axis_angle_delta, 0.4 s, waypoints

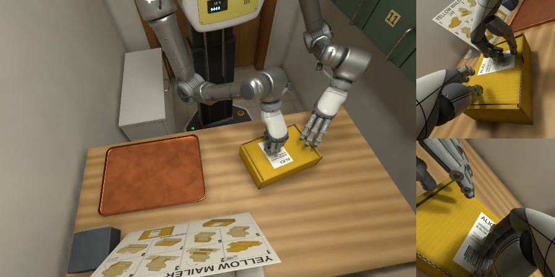R 503 13 94, -10 -11 -99, 99 4 -10, 21, tips 15 31 134, 24 65 134, 6 71 135, -11 71 131. L 496 190 105, 3 -3 -100, -62 79 -4, 42, tips 29 -100 106, 29 -155 104, 5 -162 114, -19 -156 105. Base. Camera 807 -281 751, -52 11 -85, 32 94 -7

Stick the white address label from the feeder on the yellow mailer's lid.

right position: 2.6 0.1 -0.3; rotation: 0.16 -0.02 -0.99 1.0; gripper: 2.9; thumb: 0.0 -0.1 0.1; index: 0.2 1.5 0.3; middle: 0.0 0.2 0.1; ring: 0.0 -0.1 0.1
left position: -2.6 5.5 1.5; rotation: 0.15 0.62 -0.77 1.0; gripper: 4.0; thumb: 0.1 -0.4 -0.6; index: 0.0 0.1 0.0; middle: -0.1 -0.3 -0.4
base: 0.0 0.0 -0.1
